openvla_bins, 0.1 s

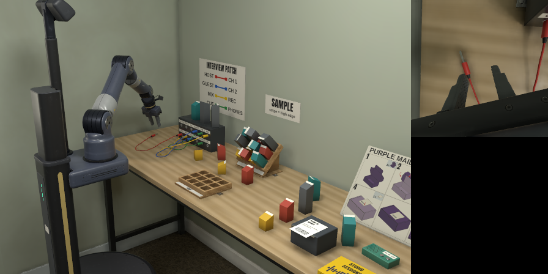R -299 -80 2757, 19 80 57, 84 16 -51, 40. Base. Camera 884, -1 -95 -31

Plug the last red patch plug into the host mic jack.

123 132 134 129 125 127 94 128 128 128
